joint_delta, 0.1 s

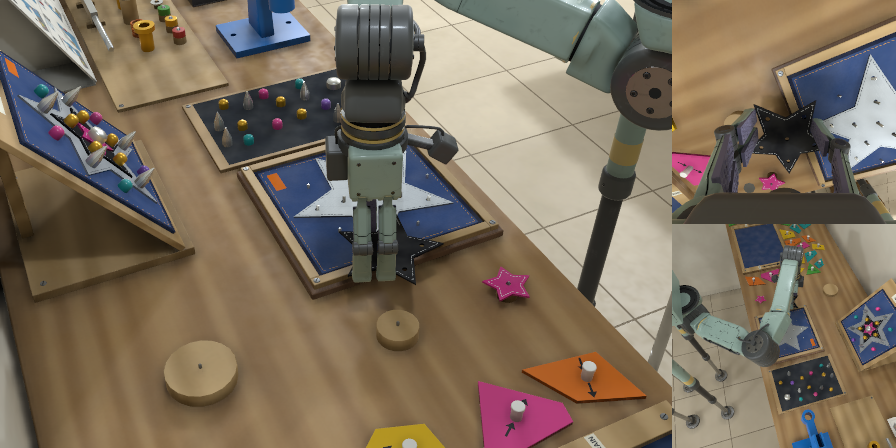R joints 56 104 -74 114 -71 98 -96, 649 29 60, 1 1 -100, -39 -92 -1, 68. Torso joints 573. Base. Camera 979 637 681, -32 -69 -65, -90 44 -2

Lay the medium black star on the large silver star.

R592497513536509505516492 B500500500
